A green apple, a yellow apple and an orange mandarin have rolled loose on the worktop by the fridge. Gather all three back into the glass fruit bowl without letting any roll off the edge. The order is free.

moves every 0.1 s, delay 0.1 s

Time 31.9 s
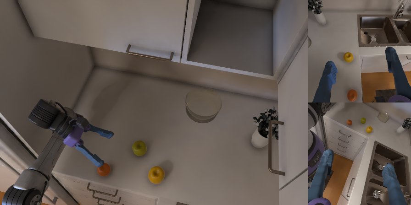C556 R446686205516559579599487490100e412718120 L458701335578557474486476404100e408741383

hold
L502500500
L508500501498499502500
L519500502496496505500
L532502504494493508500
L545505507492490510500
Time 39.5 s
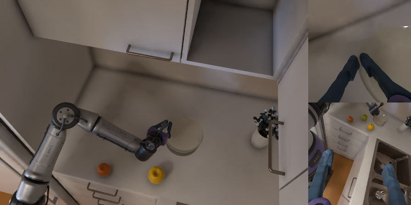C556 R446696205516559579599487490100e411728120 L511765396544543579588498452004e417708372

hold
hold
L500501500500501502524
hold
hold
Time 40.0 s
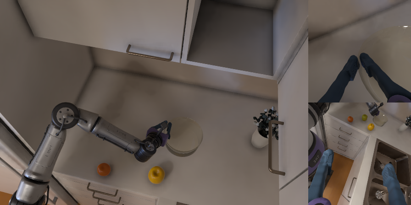C556 R446696205516559579599487489100e411728120 L511766396544543579587499452011e417708372

hold
L500499500
hold
L500498500
L500493500
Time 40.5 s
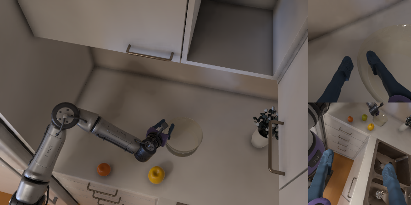C556 R446696205516559579599487489100e411728120 L511765396544544578587500451030e416707372

L500486500500500500512
L499478499
L497474498500500500524
L494476494500499500500
L490482490499499500512
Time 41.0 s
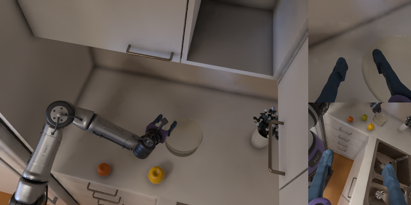C556 R446696205516559579599487489100e411728120 L509754395544544578587499451054e413702371

L485490486498497501500
L480498482497495501513
L475505477495491502500
L470511473493488503512
L466514469491486503500
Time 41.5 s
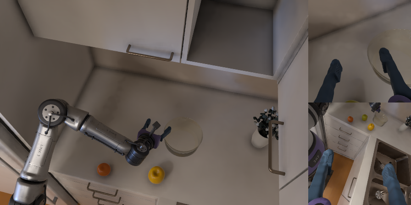C556 R446696205516559579599487490100e412728120 L497754384533551579593499463090e409699369

L465515467491485503510
L467514469492487503500
L471513473494490503500
L479510480496494502500
L486507487
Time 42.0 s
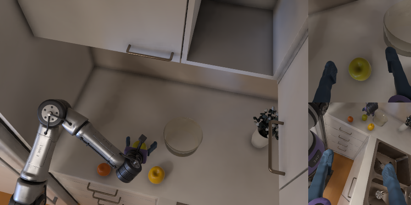C556 R446696205516559579599487490100e411728120 L480761369515562577598500481100e410698369

L493504494499499500500
hold
hold
L500500500
L500501500500500500494
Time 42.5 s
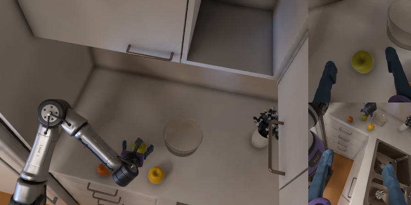C556 R446696205516559579599487489100e411728120 L479762368514562577598499482100e410698369

L500508503
L501517506
L502525510
L502528512
L502527511
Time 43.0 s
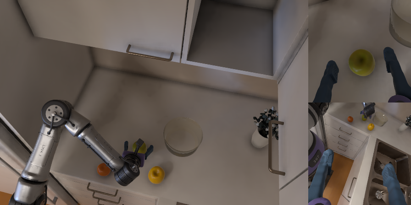C556 R446696205516559579599487489100e411728120 L479771372514562577598500482094e412703371

L502522508
L501517506
L500511504
L500506502
hold
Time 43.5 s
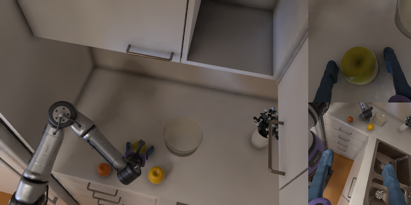C556 R446696205516559579599487489100e411728120 L480780375514562577598499482094e414706372

hold
L500500500500500500460
L500500500500500500460
L500500500500500500460
L500500500500500500460
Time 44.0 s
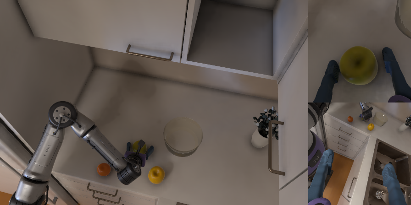C556 R446696205516559579599487489100e411728120 L480780375514562577598499482067e415707372

L500500500500500500460
L500499500500500500490
L500498500500500500490
L500492500500500500490
L500485500
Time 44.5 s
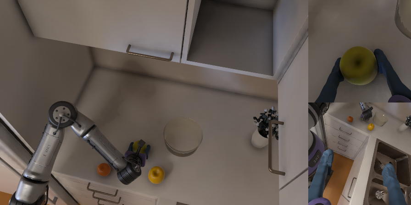C556 R446696205516559579599487489100e411728120 L480778375514562577598499482059e414706372

L501478500
L503474501
L506473502
L509475502
L512478503
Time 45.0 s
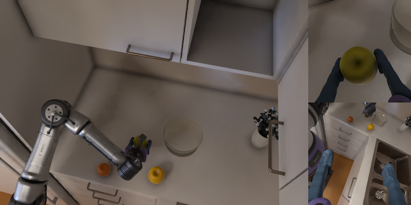C556 R446696205516559579599487489100e411728120 L482765375514563577598499482059e411701371

L513480503
L508488502
hold
hold
hold
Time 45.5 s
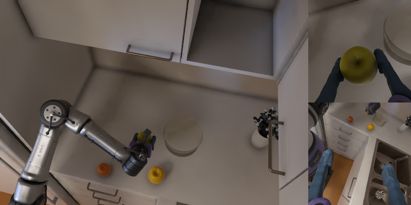C556 R446696205516559579599487489100e411728120 L486760376514562577598499482059e411699369

L505493500
L510487501499499499500
L515484502496496498500
L521484503494494497500
L526486504492491496500
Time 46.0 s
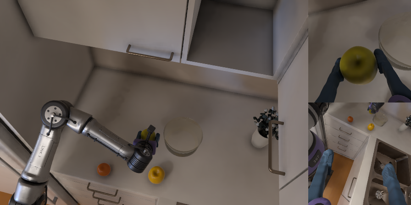C556 R446696205516559579599487489100e411728120 L493754377511566574599496488059e415698367

L529489504490489495500
L531492504489489494500
L532495504488489493500
L533497505488488493500
L532499505489488493500
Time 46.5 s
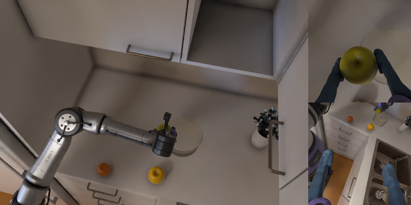C556 R446696205516559579599487489100e411728120 L510750379503580560598487512059e429699359

L531500504490490494500
L530501504492491495500
L529503504494493496500
L528508504496496497500
L523514503498498498500
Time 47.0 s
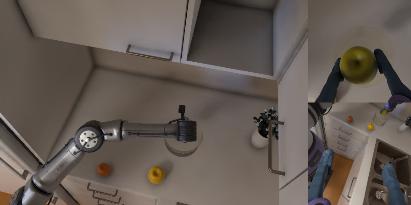C556 R446696205516559579599487489100e411728120 L526752380501588547594483530059e446707347

L518520502
L512525501
L507529500
L504532499
L502533498
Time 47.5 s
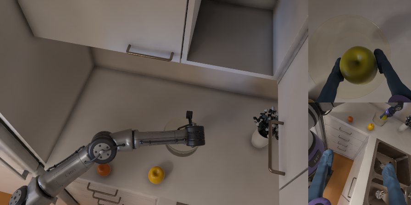C556 R446696205516559579599487489100e411728120 L532767380501588547594482530059e452715344

L501528499
L500521500
L500514499
L500509499
L500504500
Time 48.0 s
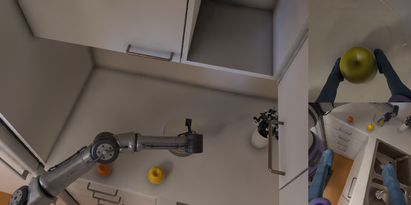C556 R446696205516559579599487489100e411728120 L533778380501588547594482530059e453719346

hold
hold
hold
L500500500500500500515
hold
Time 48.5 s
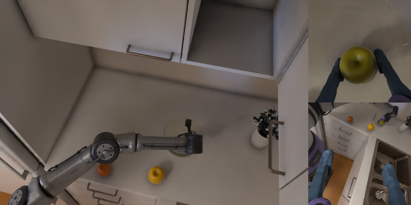C556 R446696205516559579599487489100e411728120 L533778380501588547594482530059e453719346

hold
hold
hold
hold
L500496500
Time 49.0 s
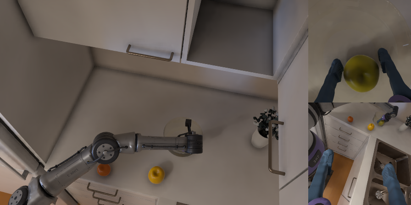C556 R446696205516559579599487489100e411728120 L533778380501588547594482530074e453719346

L500490500
L500480500
L500468500
L499462499500500500512
L499462498
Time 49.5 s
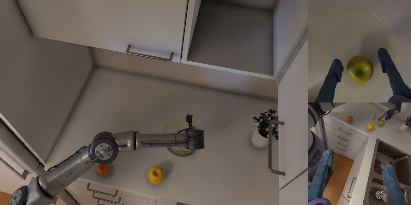C556 R446696205516559579599487489100e411728120 L533765380502588547594482530074e452715344

L496467496501501501524
L492472491502502501500
L487479486503505500507e480473509
L483486482504509500500
L481493480505513501500
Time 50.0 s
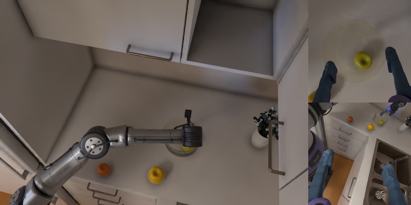C556 R446696205516559579599487490100e411728120 L527751374506586551596481521100e444703347

L483497481506515502500
L485500482507516502500
L485501482507517501500
L484502482507517501500
L485502482507516501500
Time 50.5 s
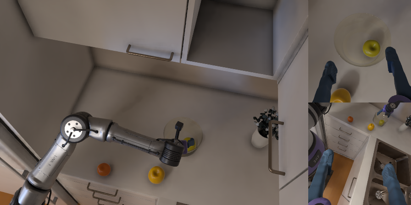C556 R446696205516559579599487490100e411728120 L518751364522579558598482488100e430697356

L486503482507516501500
L486503482507516502500
L485504482507516502500
L485505483507517501500
L486506483507517501500
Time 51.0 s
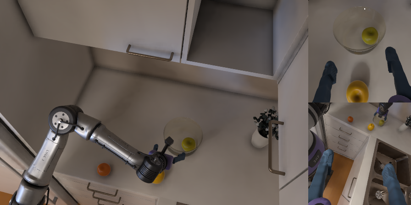C556 R446696205516559579599487490100e411728120 L509752355539571559589487456100e420696362

L486506483507516501500
L486507482507516501500
L485508481507516501500
L483510480507515502500
L481512478506513501500
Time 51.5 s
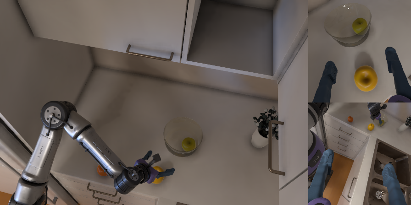C556 R446696205516559579599487490100e411728120 L501757345556564553571496430100e414697367

L483511479504509501500
L487509484502505501500
L492506491
L496503497
hold
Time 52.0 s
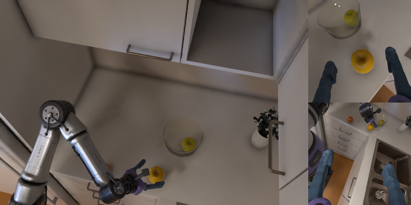C556 R446696205516559579599487490100e411728120 L494761338560562550564500423100e413697367

hold
L503508502
L506517505
L509525508
L510528509
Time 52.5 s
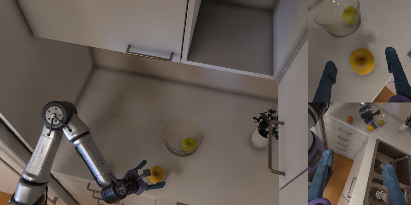C556 R446696205516559579599487489100e411728120 L497767339560562551564500424100e416699367

L509527508
L508523507
L506516505
L504511504
hold
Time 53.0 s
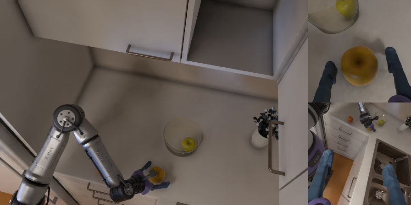C556 R446696205516559579599487489100e411728120 L501778343560562551565500424100e422703367

L500502500
hold
L500500500500500500460
L500499500500500500460
L500500500500500500460
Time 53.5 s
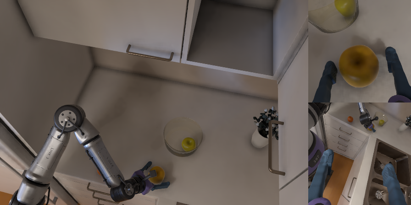C556 R446696205516559579599487489100e411728120 L501779343560562550564500424097e422704367

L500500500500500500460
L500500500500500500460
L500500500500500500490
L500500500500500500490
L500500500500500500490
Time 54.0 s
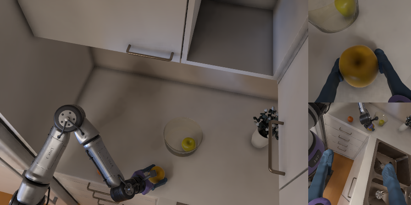C556 R446696205516559579599487489100e411728120 L501779343560562550564500424061e422704367

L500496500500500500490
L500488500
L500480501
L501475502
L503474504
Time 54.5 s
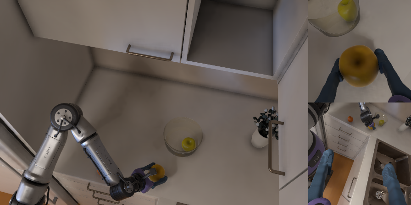C556 R446696205516559579599487490100e411728120 L501771343560562550564500423063e418701367

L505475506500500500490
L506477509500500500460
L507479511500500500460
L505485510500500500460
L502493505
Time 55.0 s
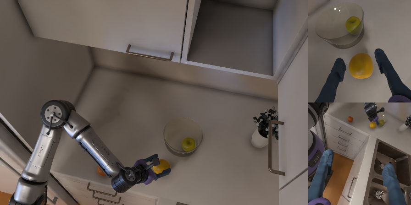C556 R446696205516559579599487490100e411728120 L504760348560562550564499423062e412699368

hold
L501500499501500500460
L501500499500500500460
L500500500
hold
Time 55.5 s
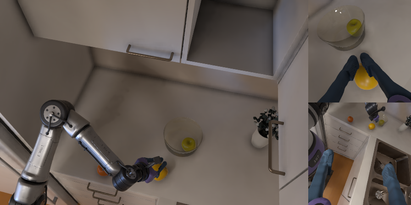C556 R446696205516559579599487489100e411728120 L504759348560562550564499423000e412699368

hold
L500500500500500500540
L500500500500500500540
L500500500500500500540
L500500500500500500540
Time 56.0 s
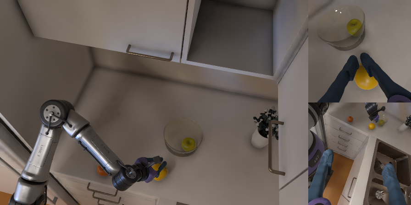C556 R446696205516559579599487489100e411728120 L504759348560562550564499423029e412699369

L500500500500500500540
L500500500500500500540
L500500500500500500540
hold
hold
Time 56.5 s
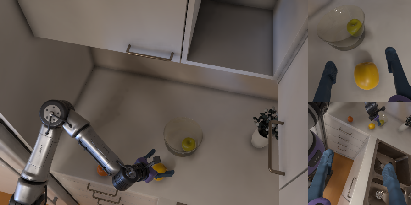C556 R446696205516559579599487489100e411728120 L504759348560562550564499423100e412699369

hold
hold
hold
L499508499
L499518498
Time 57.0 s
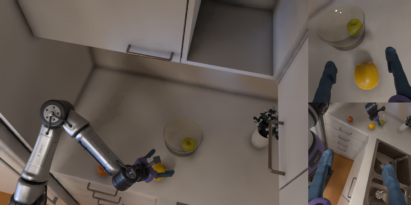C556 R446696205516559579599487489100e411728120 L504760348560562550564499423100e413699369

L499527498
L498531498
L498529497
L498524497
L499518498501500500500
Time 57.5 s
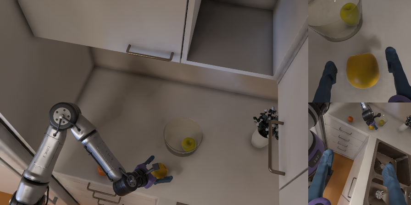C556 R446696205516559579599487489100e411728120 L503775347560562550564500423100e419704368

L499512499
L500506500
L500502500
hold
L500500500500500500460
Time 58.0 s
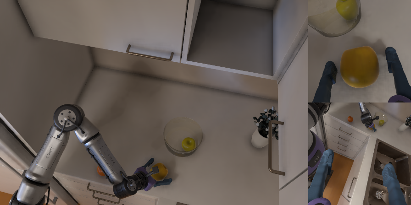C556 R446696205516559579599487489100e411728120 L503779346560562551564500423100e421704368

L500500500500500500460
L500500500500500500460
L500500500500500500460
L500500500500500500460
L500500500500500500490
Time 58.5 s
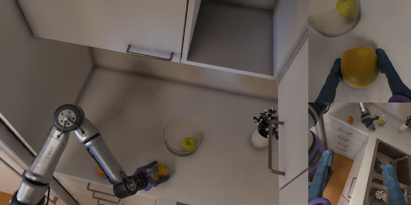C556 R446696205516559579599487489100e411728120 L503779346560562551564500423064e421705368

L500499500500500500490
L500492500500500500490
L500484500
L500473500
L500464500
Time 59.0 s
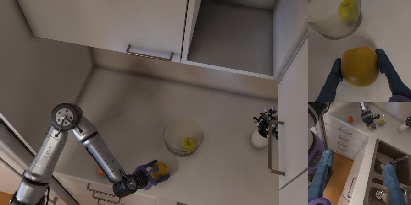C556 R446696205516559579599487489100e411728120 L503772346560562551564500423064e418702368

L500463500
L500468500
L500481499
hold
L500499500500500500500
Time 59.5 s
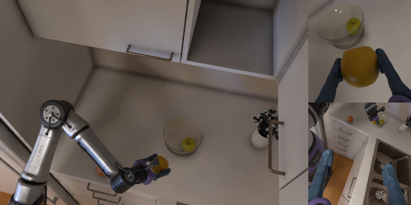C556 R446696205516559579599487490100e411728120 L503759346560562551564500423064e413697367

hold
hold
L503494505499500501500
L506489511499501502500
L508486516497504506500
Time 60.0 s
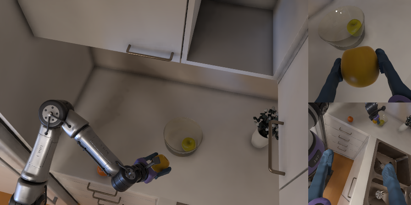C556 R446696205516559579599487489100e411728120 L504757349560563550564500423064e411698368

L509484520495505510500
L510486522493506513500
L510489522493507514500
L511492522493508514500
L511495522493508514500
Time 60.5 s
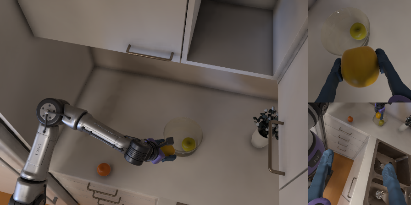C556 R446696205516559579599487489100e411728120 L510750360547581534553505415064e410700370

L511497523493508513500
L510498522494507513500
L509500521494506512500
L510501520495506510500
L510504521497505507500
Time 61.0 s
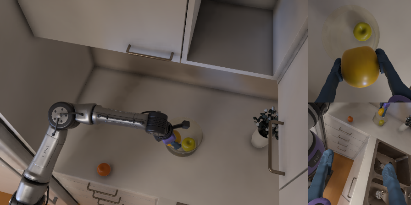C556 R446696205516559579599487489100e411728120 L516750372529594519540506409064e420703367

L509507522498503505500
L507512519
L506518513
L502524507
L499529503
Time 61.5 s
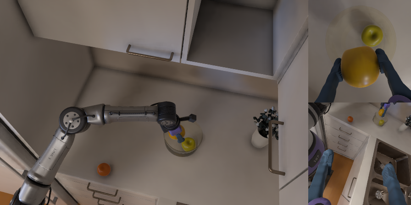C556 R446696205516559579599487489100e411728120 L520759380525595516537506407064e426708367

L498532501
L498532499
L498528499
L498521500
L499514500
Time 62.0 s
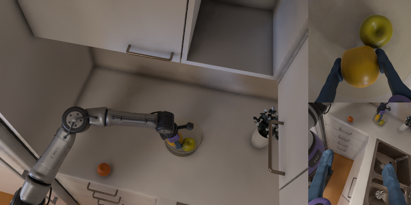C556 R446696205516559579599487489100e411728120 L519774380525595517537506408064e425713370

L500509499
L500504499
hold
hold
L500500500499500501516
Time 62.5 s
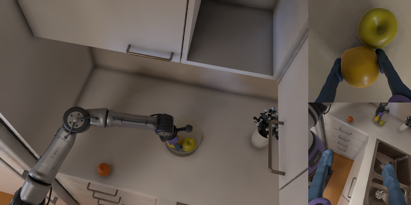C556 R446696205516559579599487489100e411728120 L519777380525595517538506408064e426714370

hold
L500500500500500500500
L500499500
hold
hold
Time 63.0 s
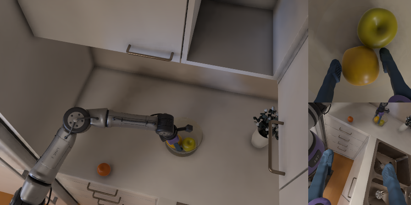C556 R446696205516559579599487489100e411728120 L519777380525596516537506407080e426714370

L500499500
L500493500
L500485500e499492497
L500473500
L500463500500500500512
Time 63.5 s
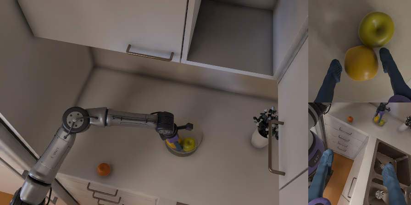C556 R446696205516559579599487490100e411728120 L519770380525595516537506407080e425711369

L498460498
L494462497501500500521
L486469494502498500500
L477478490502494499500
L472487488504490498500e473491507
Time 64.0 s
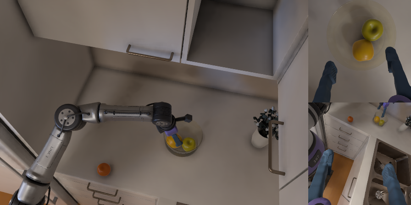C556 R446696205516559579599487490100e411728120 L513752378526595519541507409100e419706370

L470495487505486498500
L471499488506483498500
L474501490507483498500
L476502491507483498500
L477502490507482497500
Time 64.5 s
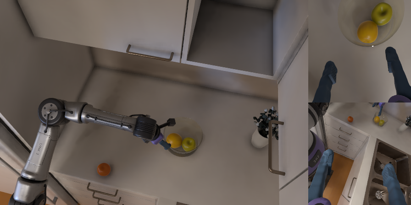C556 R446696205516559579599487490100e412728120 L498751372523590537566514426100e408701371

L477502491507482497500
L477502491507483498500
L477503491507483498500
L477503491507483497500
L477503491507482497500e501484487
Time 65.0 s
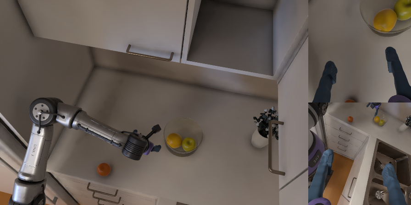C556 R446696205516559579599487490100e411728120 L485752368513583555587517454100e405694367

L477504490506482497500
L478504490506483498500
L477504491507483498500
L477504491507482497500
L477504490507482497500
